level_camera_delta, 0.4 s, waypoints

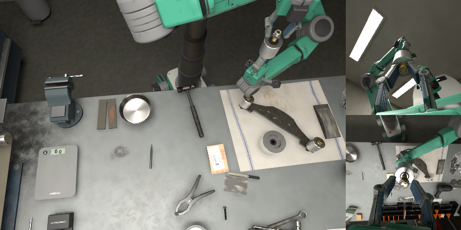R 278 491 412, 6 100 2, 99 -5 -11, 35. L 289 596 415, -6 -100 -2, 73 -6 68, 19. Base. Camera 1010, 0 94 34, 100 0 0

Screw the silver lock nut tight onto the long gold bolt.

R500500501494398498501 L498499498506601503481 B500500500
